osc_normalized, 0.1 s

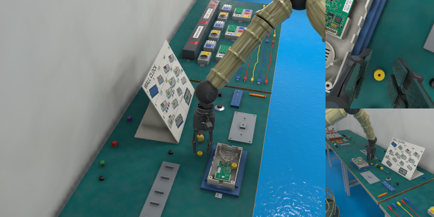R 682 -88 56, -8 21 -98, 94 33 -1, 36. Base. Camera 227 1042 1105, 40 -71 -58, -87 -49 0

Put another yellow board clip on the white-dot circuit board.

[0.014, 0.000, -0.006, 0.014, 0.000, -0.049, 0.35, 0.000, 0.000, 0.000]
